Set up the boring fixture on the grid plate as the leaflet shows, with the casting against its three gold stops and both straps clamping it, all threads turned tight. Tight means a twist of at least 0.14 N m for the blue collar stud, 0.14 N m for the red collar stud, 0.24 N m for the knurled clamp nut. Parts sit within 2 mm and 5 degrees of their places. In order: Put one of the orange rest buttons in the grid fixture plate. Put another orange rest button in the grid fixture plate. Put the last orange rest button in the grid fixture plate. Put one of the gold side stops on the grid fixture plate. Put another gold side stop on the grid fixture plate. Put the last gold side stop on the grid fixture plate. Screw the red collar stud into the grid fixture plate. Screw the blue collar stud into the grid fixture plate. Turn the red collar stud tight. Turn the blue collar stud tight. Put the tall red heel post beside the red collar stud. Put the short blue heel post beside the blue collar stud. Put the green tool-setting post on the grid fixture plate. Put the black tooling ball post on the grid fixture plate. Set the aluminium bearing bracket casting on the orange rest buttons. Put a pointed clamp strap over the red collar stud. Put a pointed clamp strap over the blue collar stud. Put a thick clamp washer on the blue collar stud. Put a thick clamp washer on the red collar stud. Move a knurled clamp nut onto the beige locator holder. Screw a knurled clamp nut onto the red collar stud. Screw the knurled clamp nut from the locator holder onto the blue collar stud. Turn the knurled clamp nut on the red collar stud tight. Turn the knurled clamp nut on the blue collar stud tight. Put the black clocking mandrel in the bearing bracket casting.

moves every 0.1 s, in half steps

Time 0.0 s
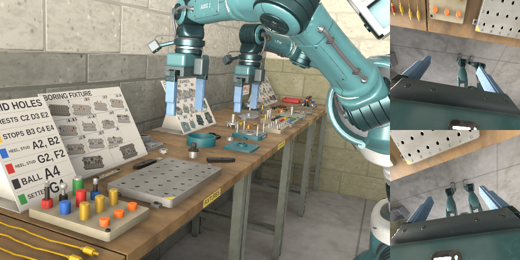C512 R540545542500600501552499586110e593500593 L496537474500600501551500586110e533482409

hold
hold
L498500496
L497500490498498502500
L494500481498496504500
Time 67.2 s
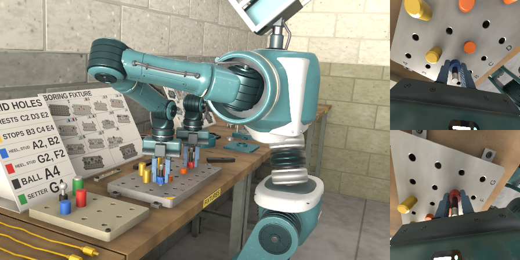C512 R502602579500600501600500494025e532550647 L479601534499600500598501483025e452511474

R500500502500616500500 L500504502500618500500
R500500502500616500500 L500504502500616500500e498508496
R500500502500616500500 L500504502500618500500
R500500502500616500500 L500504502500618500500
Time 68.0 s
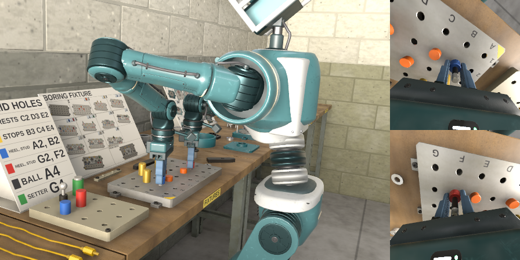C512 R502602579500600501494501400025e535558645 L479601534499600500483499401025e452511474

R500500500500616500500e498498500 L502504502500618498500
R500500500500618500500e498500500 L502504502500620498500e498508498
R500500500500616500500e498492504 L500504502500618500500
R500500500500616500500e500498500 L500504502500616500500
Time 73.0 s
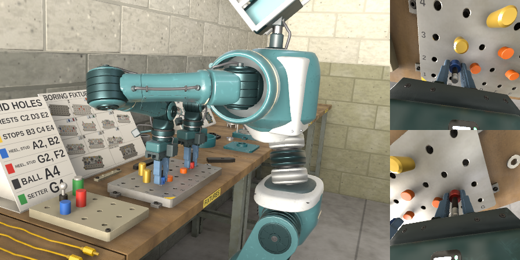C512 R502602579500600501565499576025e528535648 L479601534499600499547501588026e452526468

R500500500500606500500e504512502 L500500502500618500500e497482506
R500500500500608500500 L500500502500618500500
R500500500500608500500 L500500502500618500500
R500500500500608500500 L500500502500618500500e499482510
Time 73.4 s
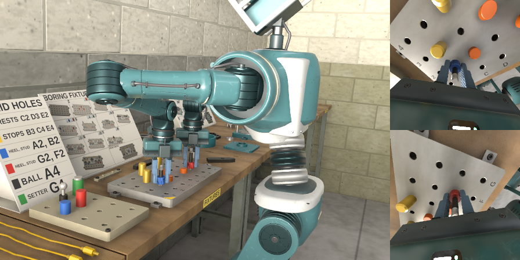C512 R502602579500600501600500499025e529539649 L479601534499600500599501515026e452523469

R500500500500606500500 L500500502500618500500
R500500500502608500500 L500500502500620500500
R500500500502608500500 L500500502500620500500
R500500500500608500500 L500500502500618500500e499480510
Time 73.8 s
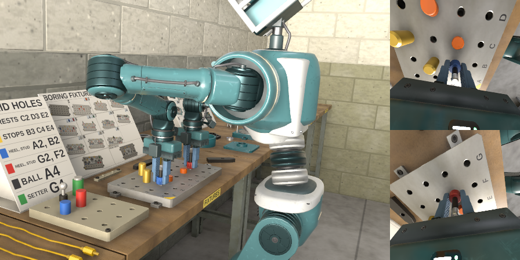C512 R502602579500600501578500437025e530544648 L479601534499600500583501444026e452520470

R500500500500608502500 L500500502500618500500
R500500500500606500500 L500500502500618500500
R500500500500608500500 L500500502500618500500
R500500500500606500500 L500500502500618500500e500482514
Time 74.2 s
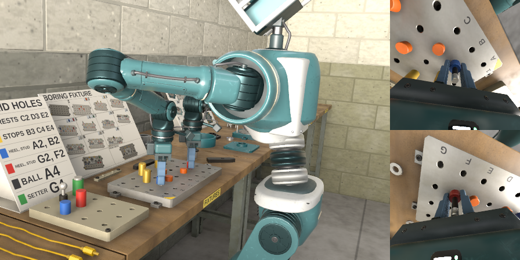C512 R502602579500600501502501400025e532549648 L479601534499600500504500400026e451517471

R500500500500606500500 L500500502500618500500
R500500500500608500500 L500500502500618500500
R500500500500608500500 L500500502500618500500
R500500500500606500500 L500500502500618500500e500480514
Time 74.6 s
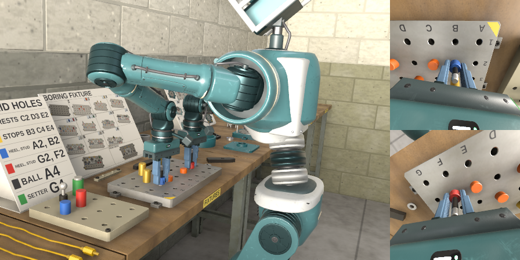C512 R502602579500600501432501426025e534554647 L479601534499600500429500430026e451514473

R500500500502606500500 L500500502500618500500
R500500500500592500510 L500500502500602500510
R500500500500522500509 L500500502500526500509
R500500502500446500500 L500500500500440500500
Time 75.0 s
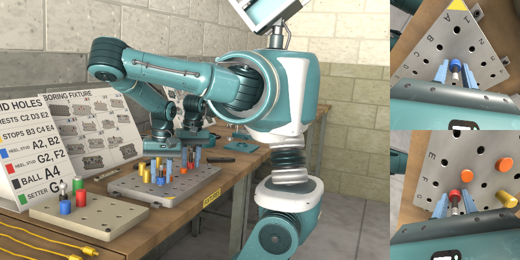C512 R502602579500600501404500471034e535558645 L479601534499600500402499482035e451511475

R500500500502402500500 L500500498500392500500
R500500500500392500500 L500500498500382500500e501514494
R500500500500394500500 L500500500500384500500
R500500502500394500500e489468507 L500500500500386500500
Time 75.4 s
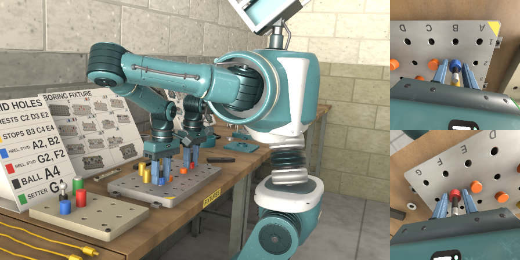C512 R502602579500600501448501415034e533553647 L479601534499600500444500417035e451514473

R500500500500392500500 L500500500500384500500
R500500500500392498500 L500500500500382500500e500512498
R500500500500392498500 L500500500498382500500
R500500500500392500500 L500500500500382500500
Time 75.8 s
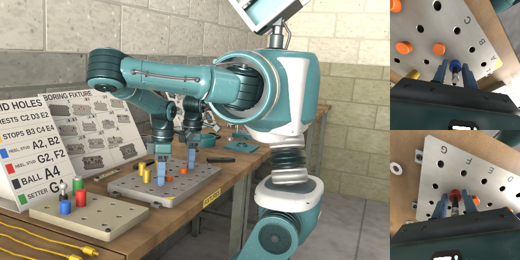C512 R502602579500600501522501402034e531547648 L479601534499600500524500403035e451517471

R500500500500392500500 L500502500500382500500
R500500500500394500500 L500500500500384500500e500510496
R500500500498394500500 L500500500500384500500
R500500500498394500500 L500500500500384500500
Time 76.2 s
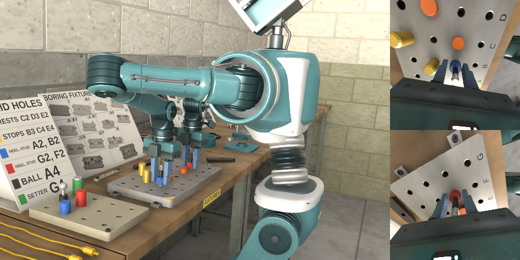C512 R502602579500600501583500445034e530543648 L479601534499600500588501453035e451520470

R500498500500392500500 L500500500500382500500
R500500498500394500500 L500500500500384500500e501516494
R500500500500392500500 L500500500500384500500
R500500500500392498500 L500500500500382500500e501510494
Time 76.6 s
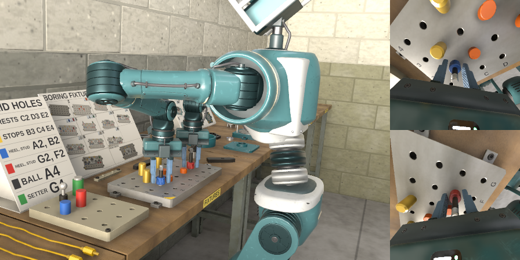C512 R502602579500600501598500518034e529538649 L479601534499600500594501534035e452524468

R500500500500394500500e492474499 L500502498500382500500
R500500500500394500500 L500500500500384500500
R500498500500392500500 L500500500500384500500
R500500500500394500500 L500500500500384500500e502514496
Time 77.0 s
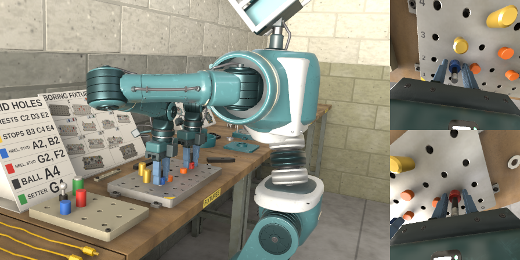C512 R502602579500600501558499582034e527534648 L479601534499600500538501593035e452527467

R500500500500394500500 L500500500500384500500
R500500500500400500500 L500500500500392500500
R500500500500436498500 L500500500500430500500
R500500500500474498500 L500500500
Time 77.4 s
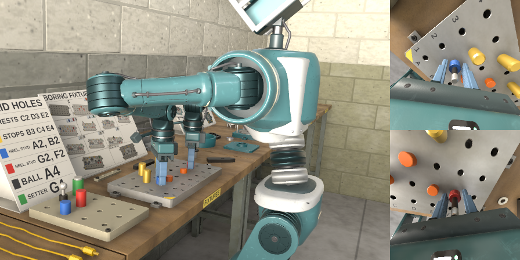C512 R502602579500600501496499600034e526531648 L479601534499600500468500595035e453530466

R500500500500496500500 L500500500500496500500
R500500500500500500485 L500500500500500500485
L500500500
hold
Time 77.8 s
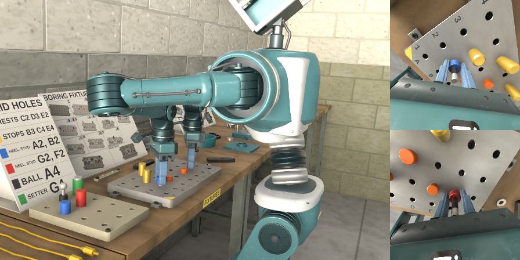C512 R502602579501600501494499600026e526530648 L479601534499600499466500594026e453530466

hold
hold
R500500500500500500492 L500500502502500500492
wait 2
R500500500500544500500 L500500502500546500500e497490506
R500500500500586500500 L500500502500594500500
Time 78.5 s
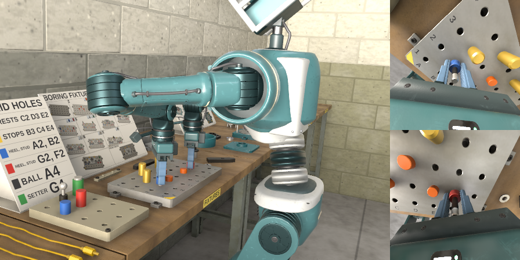C512 R502602579501600501514499599025e526531648 L479601534499600499486500599025e453529466

R500500500500606502500 L500500502500616500500
R500500500500606500500 L500500502500618500500e497484508
R500500500500608500500 L500500500500618500500
R500500500500608500500 L500500500500618500500e497478508
